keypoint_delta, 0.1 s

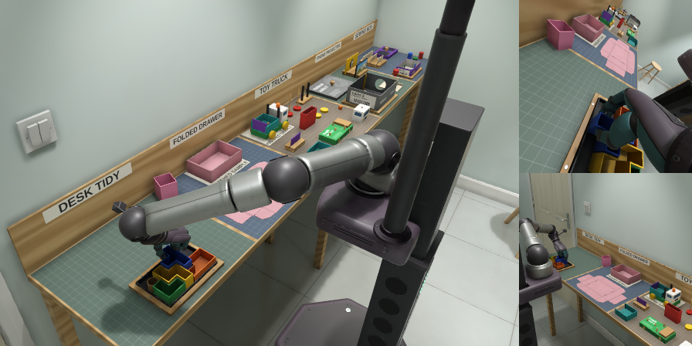R -215 859 821, -10 99 8, 61 0 79, 24, tips 15 24 124, 24 63 126, 6 64 125, -10 43 56, -22 42 51. Base. Camera 916, 2 58 81, 100 -4 0

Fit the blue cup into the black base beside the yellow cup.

R499499499509500511492500489t499500500i500499500m500499500r500499500l501500500 B500500500
